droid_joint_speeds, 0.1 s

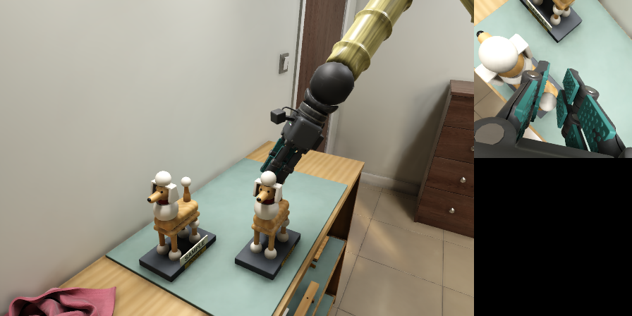R joints 146 24 27 116 101 34 67, 760 -159 215, 46 2 -89, 6 -100 1, 21. Torso joints 577. Camera 817 497 549, 4 -91 -42, -100 -5 2

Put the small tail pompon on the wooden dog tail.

[-0.06, -0.04, -0.03, -0.02, -0.06, -0.06, 0.06, 0.99, 0.004]
